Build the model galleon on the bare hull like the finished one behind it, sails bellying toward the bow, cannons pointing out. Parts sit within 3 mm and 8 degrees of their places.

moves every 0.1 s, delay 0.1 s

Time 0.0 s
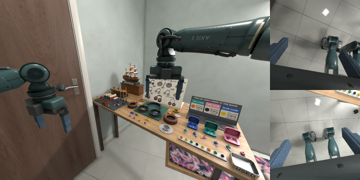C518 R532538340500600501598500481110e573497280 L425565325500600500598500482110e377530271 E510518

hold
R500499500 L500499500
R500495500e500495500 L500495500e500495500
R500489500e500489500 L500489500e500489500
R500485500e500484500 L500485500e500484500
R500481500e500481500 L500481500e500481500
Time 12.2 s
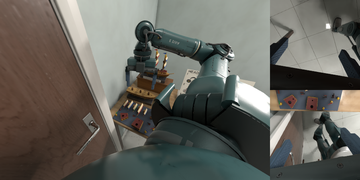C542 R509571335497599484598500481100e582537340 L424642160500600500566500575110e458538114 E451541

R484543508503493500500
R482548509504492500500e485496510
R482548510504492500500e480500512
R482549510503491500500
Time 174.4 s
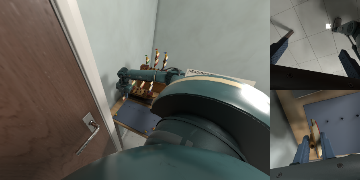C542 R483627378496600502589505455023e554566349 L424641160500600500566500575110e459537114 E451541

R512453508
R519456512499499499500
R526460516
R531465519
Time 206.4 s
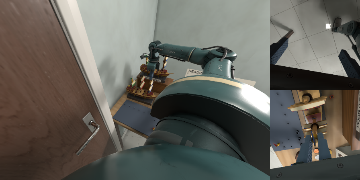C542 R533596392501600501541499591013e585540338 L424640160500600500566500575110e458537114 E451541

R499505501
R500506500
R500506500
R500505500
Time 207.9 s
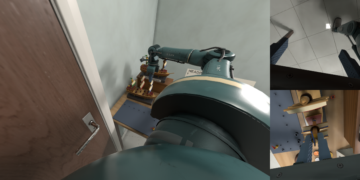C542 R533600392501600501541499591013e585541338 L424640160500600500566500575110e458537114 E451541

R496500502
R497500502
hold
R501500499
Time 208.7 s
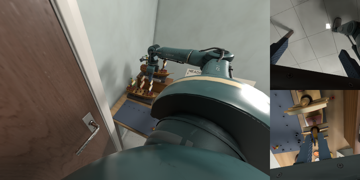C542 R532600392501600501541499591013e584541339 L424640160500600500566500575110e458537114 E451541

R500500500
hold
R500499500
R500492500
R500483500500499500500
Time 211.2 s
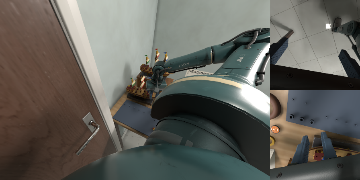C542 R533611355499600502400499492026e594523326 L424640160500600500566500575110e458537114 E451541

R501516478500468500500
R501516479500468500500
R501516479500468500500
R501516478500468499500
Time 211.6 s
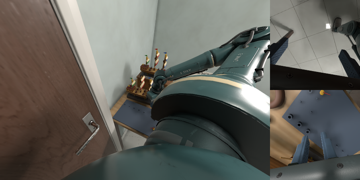C542 R534619345499600502416500446026e594522326 L424640160500600500566500575110e458537114 E451541

R500515478500469500500
R500516478499468500500
R501516478500468500500
R501516478500468500500
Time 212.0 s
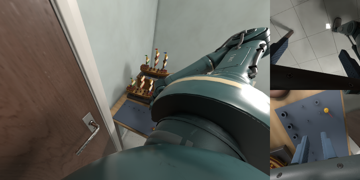C542 R534626336499600501452501412026e592524329 L424640160500600500566500575110e458537114 E451541

R501516479500468500500
R501516480500469500500
R501519484500469500500
R500522490500470500500
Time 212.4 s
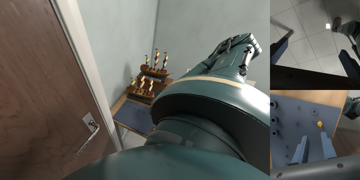C542 R534633326499600501500501400026e590528332 L424640160500600500566500575110e459537114 E451541

R500522496500479500500
R500519499500489500500
R500511500
hold
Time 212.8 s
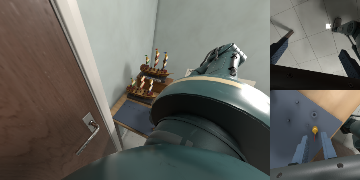C542 R534643323499600501533501406026e588537335 L424640160500600500566500575110e458537114 E451541

hold
hold
R500509500500500500493
R500519500
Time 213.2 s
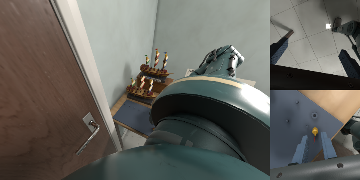C542 R534644324499600501533501406026e588537336 L424641160500600500566500575110e459537114 E451541

R500521500
R500517500
R500511500
R500506500
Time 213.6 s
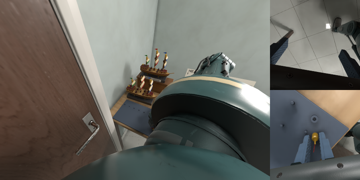C542 R534652323499600501533501406019e586544337 L424640160500600500566500575110e458537114 E451541

R500503500
hold
hold
R500500500500500500491
hold
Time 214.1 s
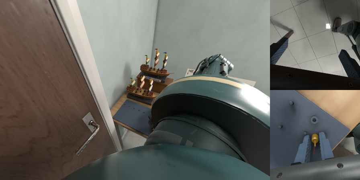C542 R534653324499600501533501406019e586546337 L424640160500600500566500575110e458537114 E451541

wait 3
R500500500500500500497
R500500500500500500497
R500500500500500500497
R500500500500500500497
R500499500500500500497
R500493500500500500497
R500484501500501500497
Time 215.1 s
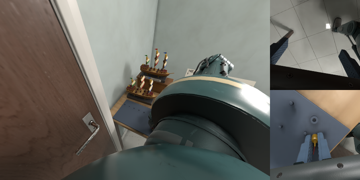C542 R534653323499600501533501406013e586546337 L424640160500600500566500575110e458537114 E451541

R500472504500502500497
R498464509500504499497
R494464522500505499497
R491468534500506500497e507481491
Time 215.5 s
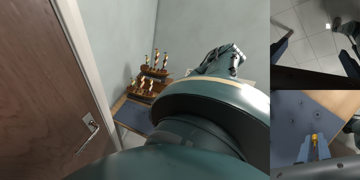C542 R533640327500600501529501404013e588536335 L424641160500600500566500575110e458537114 E451541

R490470541500506500497
R490471542500506500497
R490471541500506500497
R490470541500506500497
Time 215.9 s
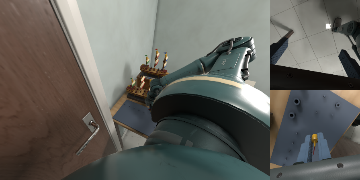C542 R529626344500600501520501402013e590530332 L424641160500600500566500575110e458537114 E451541

R490471541500506500506
R490472541500506500500
R489471541500506499500
R489471541500506499500
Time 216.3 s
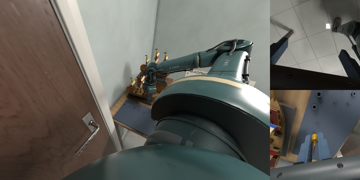C542 R525613363500600501511501401013e590532333 L424641160500600500566500575110e458537114 E451541

R490471542500506500500
R490471542500506500500
R490471542501506499500
R490471541501506499500
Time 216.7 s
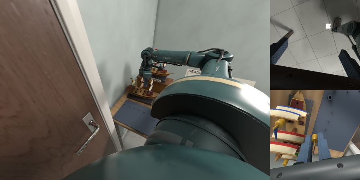C542 R521599381500600500501500400013e584541339 L424641160500600500566500575110e458537114 E451541

R490471540501506500500
R491475537501505499500
R494488526501503499500
R497502513501502499500
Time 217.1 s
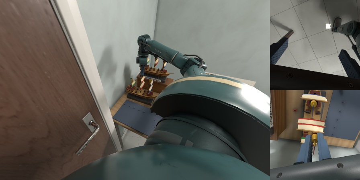C542 R517588397500600500493500400013e570552347 L424641160500600500566500575110e458537114 E451541

R499504505
R500502502500500500500
hold
hold
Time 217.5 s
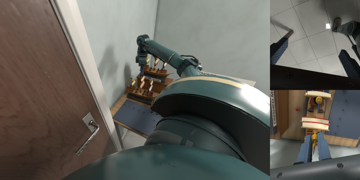C542 R516589400501600500492500400013e567554348 L424641160500600500566500575110e458537114 E451541

hold
R500501500
R499503500
R499505500
R500505500
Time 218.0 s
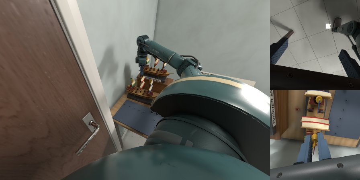C542 R516590400501600500492500400013e567554348 L424641160500600500566500575110e458537114 E451541

R501505500
R500505500
R500505500
R500505500
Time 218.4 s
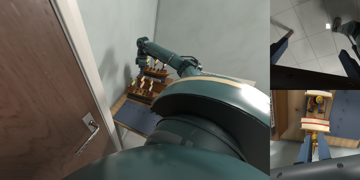C542 R516592400501600500492500400013e567554348 L424641160500600500566500575110e458537114 E451541

R500505500
R500505500
R500505500
R500505500
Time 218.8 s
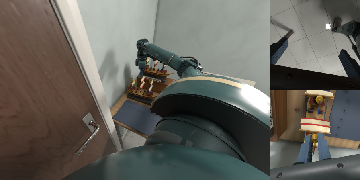C542 R516595400501600500492500400013e567555348 L424641160500600500566500575110e458537114 E451541

R500505500
R500504500
R500502500
R500501500
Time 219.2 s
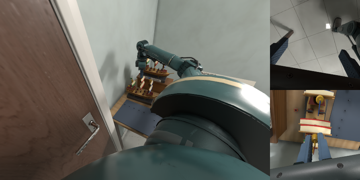C542 R516596400501600500492500400013e568555347 L424641160500600500566500575110e458537114 E451541

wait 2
R498501501
R496501502
R496501502
hold
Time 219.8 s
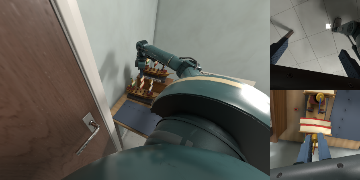C542 R515596400501600500492500400013e567556348 L424641161500600500566500575110e458537114 E451541

R501501499
R503501499
hold
R501501500500500500510
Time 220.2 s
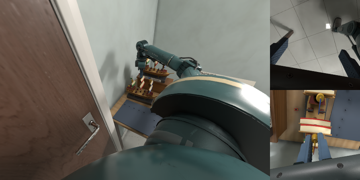C542 R516596400501600500492500400013e567555348 L424641161500600500566500575110e458537114 E451541

R500501500500500500508
hold
hold
R500498500
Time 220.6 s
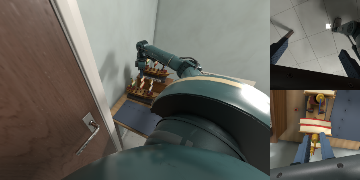C542 R516597400501600500492500400021e567555348 L424641160500600500566500575110e458537114 E451541

R500492500
R500485500
R500477498500496499500
R500474496500490498500
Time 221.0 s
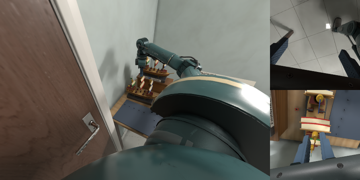C542 R516592400501600500493500400021e567555348 L424641160500600500566500575110e458537114 E451541

R499480491501482496500
R498489486501474495500
R498495483501471494500
R498499483502471494540
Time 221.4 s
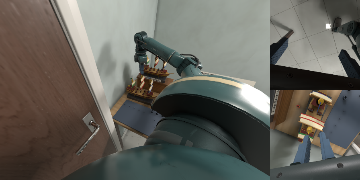C542 R515584395507600503524501403021e566553348 L424641160500600500566500575110e458537114 E451541

R498500483502471495540
R498499483502471495540
R497499483503471495540
R497500483504470496540
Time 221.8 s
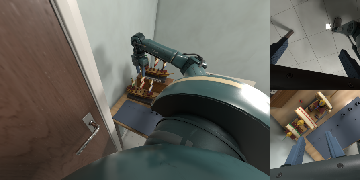C542 R514584387513598512564501423049e570551347 L424641160500600500566500575110e458537114 E451541

R497500483504471497540
R496499484504472497540
R495499484505471498539
R495499484505471499500
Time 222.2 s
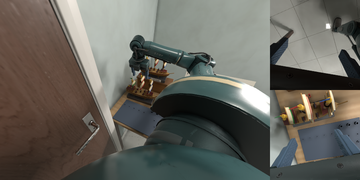C542 R512584380510596525591501460085e575548344 L424641160500600500566500575110e458537114 E451541

R495499483505471499500
R495500484505474499500
R496505489503482500500
R498510494501492500500
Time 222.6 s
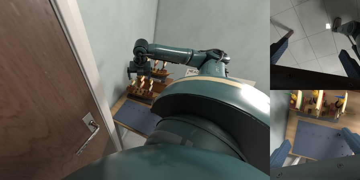C542 R510584373500594535600500500110e582542340 L424641161500600500566500575110e458537114 E451541

hold
R500503500
hold
R500500500
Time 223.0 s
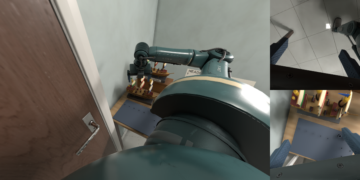C542 R510586372498594535600500504110e584541339 L424641160500600500566500575110e458537114 E451541

hold
hold
hold
hold
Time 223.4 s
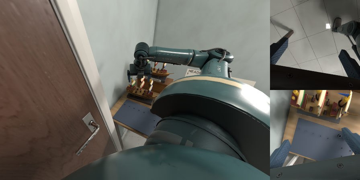C542 R510586372498594535600500504110e584541339 L424641160500600500566500575110e458537114 E451541

hold
hold
hold
hold
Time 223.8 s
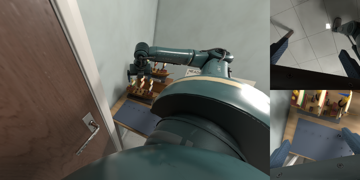C542 R510586372498594535600500504110e584541339 L424641160500600500566500575110e458537114 E451541

done
